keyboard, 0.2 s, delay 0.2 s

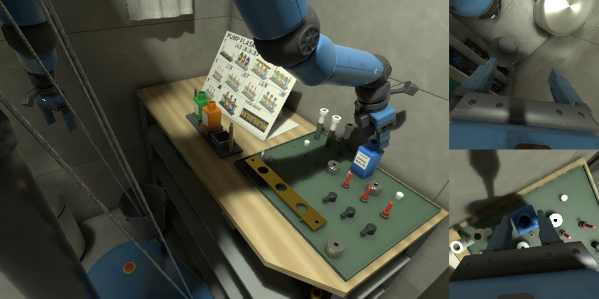R 433 431 623, 42 90 10, 24 0 -97, 46. L -579 546 842, 0 100 0, -92 0 40, 94. Base. Camera 1290, 2 61 79, 100 -2 0

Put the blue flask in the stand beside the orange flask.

R> d1 f1
